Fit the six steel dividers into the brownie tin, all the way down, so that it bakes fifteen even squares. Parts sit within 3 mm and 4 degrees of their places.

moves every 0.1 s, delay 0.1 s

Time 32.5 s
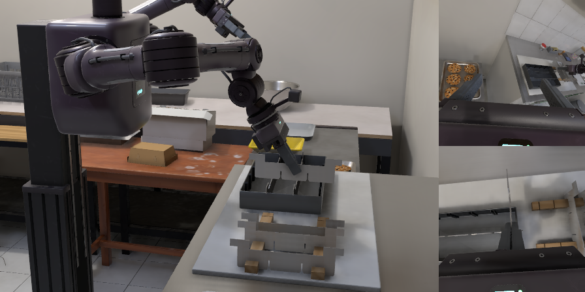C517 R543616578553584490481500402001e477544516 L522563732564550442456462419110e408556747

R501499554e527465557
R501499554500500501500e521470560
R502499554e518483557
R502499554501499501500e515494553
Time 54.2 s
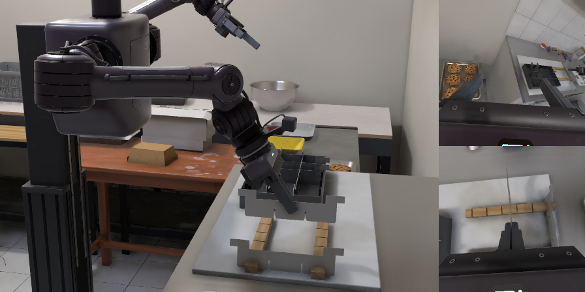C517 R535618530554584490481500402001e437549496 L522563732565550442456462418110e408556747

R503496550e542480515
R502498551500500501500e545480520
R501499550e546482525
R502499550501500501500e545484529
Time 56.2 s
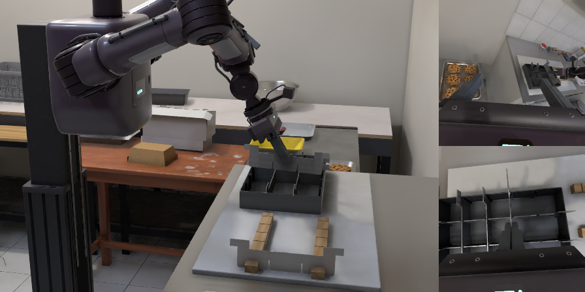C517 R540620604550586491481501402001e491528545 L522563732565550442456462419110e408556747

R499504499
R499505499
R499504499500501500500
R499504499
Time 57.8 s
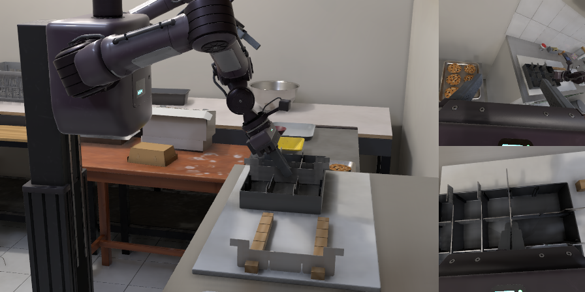C517 R541628604554583489480500402001e494532549 L522563732564550442456462419110e408556747

R499505499
R499505499
R499505499
R499505499
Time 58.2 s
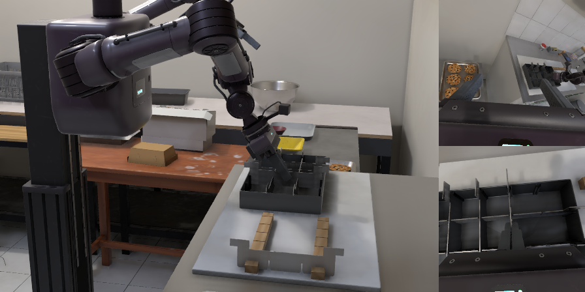C517 R541631604554583489480500402001e494534549 L522563732565550442456462419110e408556747

R499504499
R499504499
R499505500
R499505500500500500521
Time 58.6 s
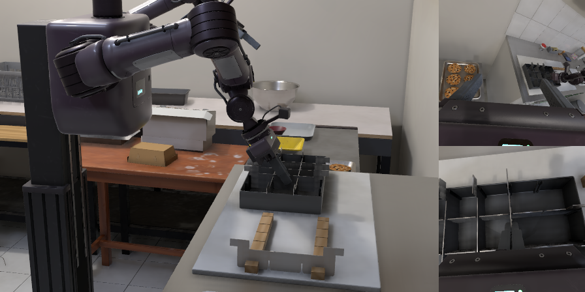C517 R541633603554583489480500402001e495535549 L522563732565550442456462419110e408556747

hold
R498500499
R499499499
hold
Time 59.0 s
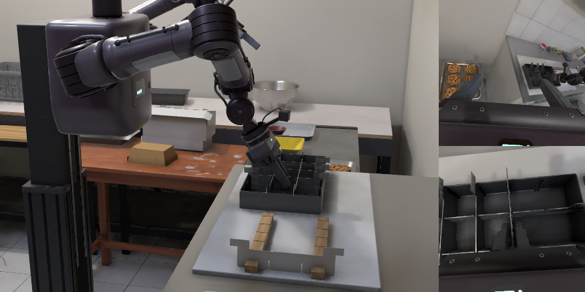C517 R541634604554583489480499402021e495536550 L522563732565550442456462419110e408556747

hold
hold
hold
hold
R499493499
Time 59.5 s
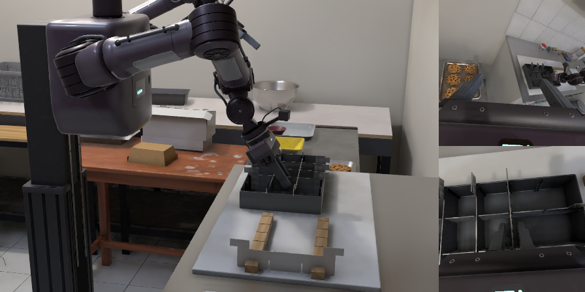C517 R541634604554583489480500402022e495536550 L522563732565550442456462419110e408556747

R499484499
R498473497
R498466493e489480491
R497468480
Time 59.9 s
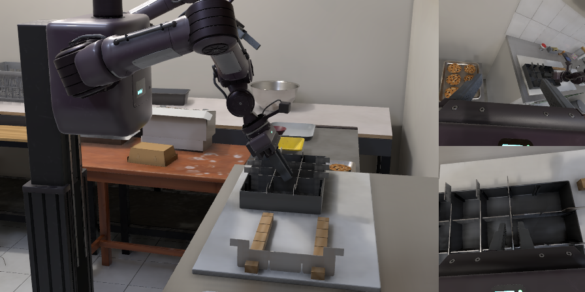C517 R541627603554583489480500402022e493532548 L522563732564550442456462419110e408556747

R495476466
R494487455
R495496448
R494499446e468504455
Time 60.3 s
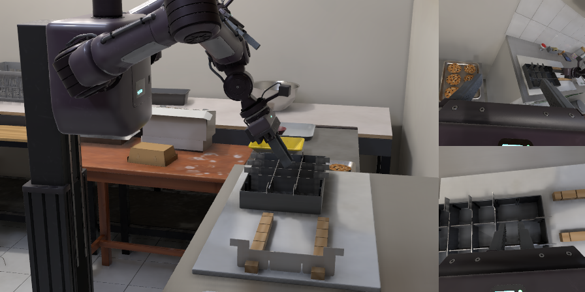C517 R540617593554583489480500402022e484527534 L522563732565550442456462419110e408557747

R493499447e463506457
R493499448e460510459
R493500447e457514462
R494499447e454524463
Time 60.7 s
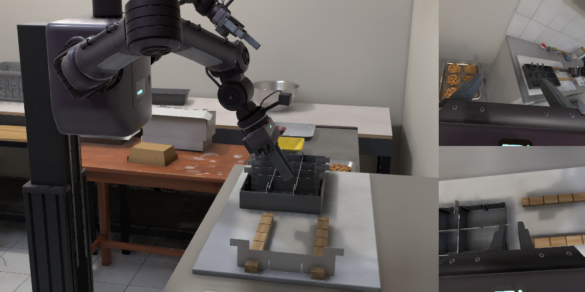C517 R537617566554583489480500402022e467530513 L522563732565550442456462419110e408556747

R494500447e453532467
R494500446e452528474
R494500446e454527481
R494499447e456528486
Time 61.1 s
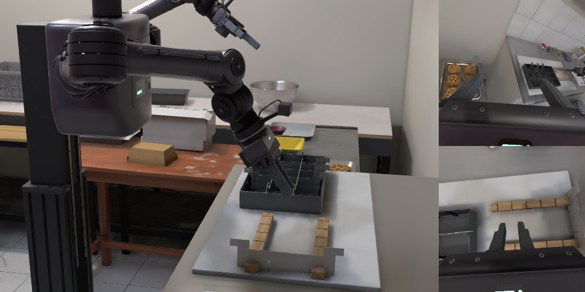C517 R535617543554583489480500402022e446542499 L522563732565550442456462419110e408556747

R493500447e461523492
R494500447
R495501450
R495506456
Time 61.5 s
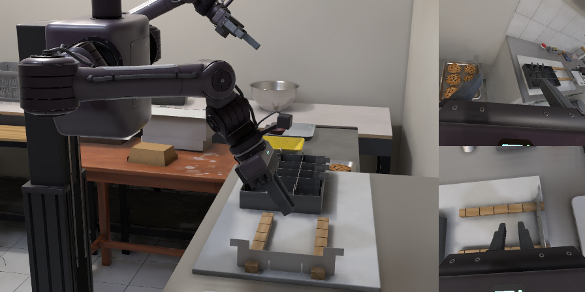C517 R533617522554583489480500402022e428553495 L522563732565550442456462419110e408557747

R495510464
R497512479
R499512493
R499508499
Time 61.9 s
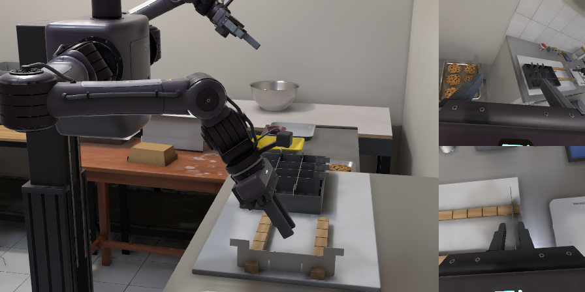C517 R531620504554583489480500402022e421558495 L522563732565550442456462419110e409557747

hold
hold
hold
R499505500
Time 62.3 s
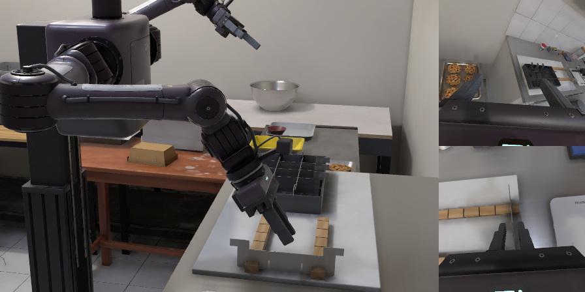C517 R531623503554583489480500402022e421558495 L522563732565550442456462419110e409557747

R499512500
R499518500501499500500
R499522500501499500478
R499520500
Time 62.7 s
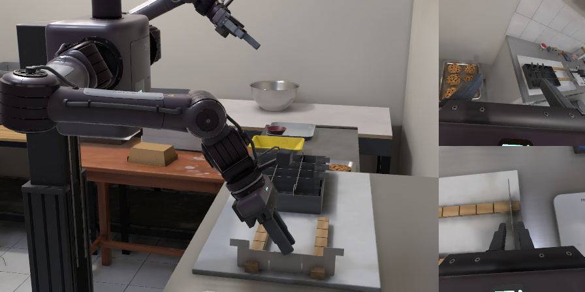C517 R531628503554583490481500402022e421558495 L522563732565550442456462419110e408557747

R499513500
R499506500
R498502500
hold
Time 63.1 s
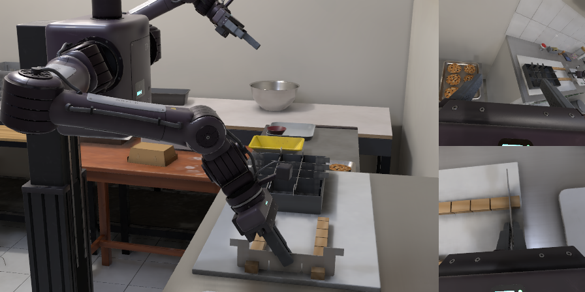C517 R531634503554583490481500402005e422558495 L522563732565550442456462419110e409557747

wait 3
R499493500
R499485501
R500474502
R500465505
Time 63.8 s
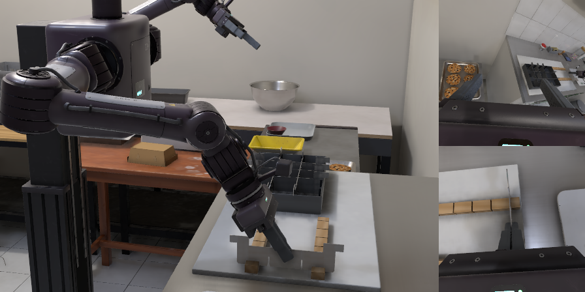C517 R531632503554583490481500402001e422558495 L522563732565550442456462419110e408557747

R501465517
R502471530
R503482541
R503492549500500501500
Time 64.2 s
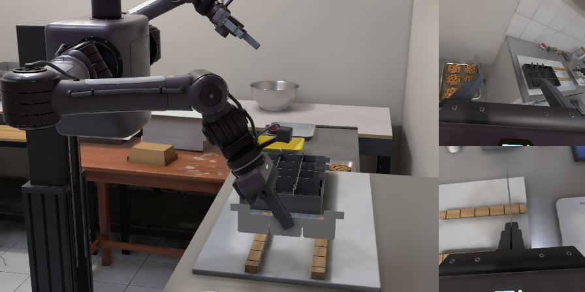C517 R532618511554583490481501402001e423556495 L522563732565550442456462418110e408557747

R503497553500500502500
R503499553e541478507
R503500553500500501500
R503499553
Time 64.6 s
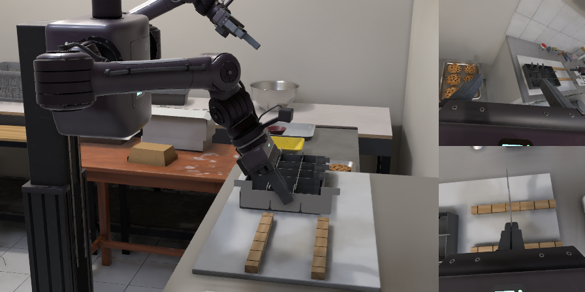C517 R533616534553584490481500402001e438548496 L522563732565550442456462418110e408557747

R502500553
R502500553501500501500e549480526
R503499553
R503499552500500501500
